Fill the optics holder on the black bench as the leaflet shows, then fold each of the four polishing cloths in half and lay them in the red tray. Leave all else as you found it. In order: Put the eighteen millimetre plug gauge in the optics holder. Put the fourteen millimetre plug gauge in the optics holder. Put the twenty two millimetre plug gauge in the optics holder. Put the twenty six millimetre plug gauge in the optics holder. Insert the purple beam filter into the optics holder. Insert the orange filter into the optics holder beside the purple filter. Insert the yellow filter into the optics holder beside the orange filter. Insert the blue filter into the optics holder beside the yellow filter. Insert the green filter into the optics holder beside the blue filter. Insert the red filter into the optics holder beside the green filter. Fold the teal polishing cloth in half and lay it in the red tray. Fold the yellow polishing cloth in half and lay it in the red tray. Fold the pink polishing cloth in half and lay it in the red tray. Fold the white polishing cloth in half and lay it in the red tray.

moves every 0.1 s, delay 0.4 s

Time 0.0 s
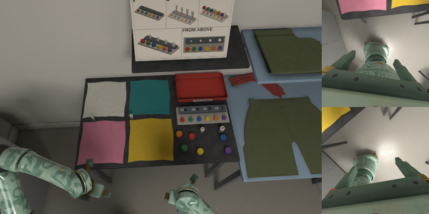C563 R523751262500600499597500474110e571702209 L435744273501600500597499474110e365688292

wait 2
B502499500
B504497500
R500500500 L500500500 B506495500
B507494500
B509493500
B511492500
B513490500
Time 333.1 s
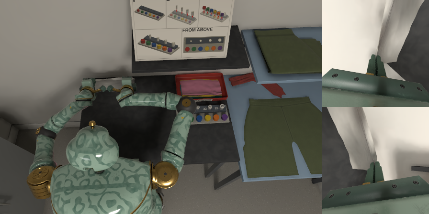C563 R456759422495550586497414550002e530724361 L407758420495550586503586450002e356768343

hold
hold
Re499505501
Re501517501
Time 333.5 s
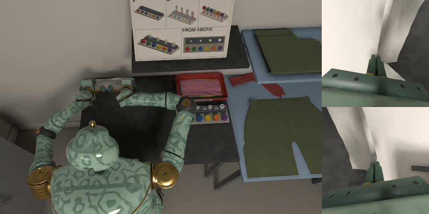C563 R456759422495550586497414550002e530724361 L407758420495550586503586450002e356768343

Re501530501
Re499536501
Re497537500
Re495537499 L500499500
Re493532498
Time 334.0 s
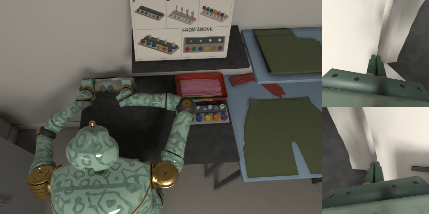C563 R456758422494551586497414551002e531727361 L407758420495550586503586450002e356768343

hold
hold
hold
hold
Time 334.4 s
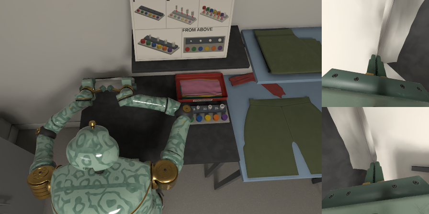C563 R456758422494551586497414551002e530742361 L407758420495550586503586450002e356768343

hold
hold
hold
B500499500
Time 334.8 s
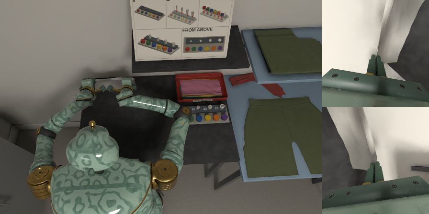C563 R456758422495550586497414550002e529746361 L407758420495550586503586450002e356768343

B500493500
B500483500
B500472500
B500462500
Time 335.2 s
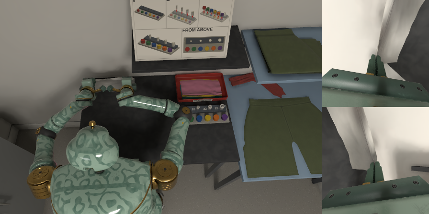C563 R456758422495550586497414550002e529746361 L407758420495550586503586450002e356768343

B500453500
B500446500
B500440500
B500435500
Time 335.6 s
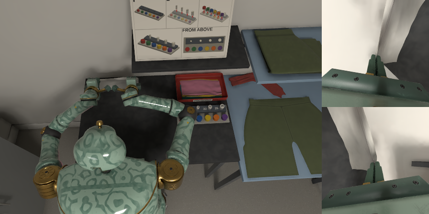C563 R464758422495550586497414550002e535746361 L415758421495550586503586450002e362768343

B500433499
B500431499
B500432500
B500432500
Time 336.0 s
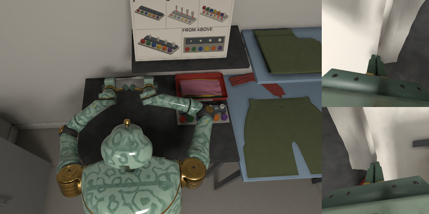C563 R488758424495550586497414550002e557746362 L439758422495550586503586450002e384768345

B500437500
B500441500
B500449500
B500457499
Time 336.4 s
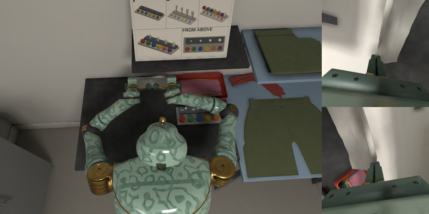C563 R513758425495550586497414550002e586746364 L464758424495550586503586450002e413768347

B500465500
B500475500
B500485500
hold
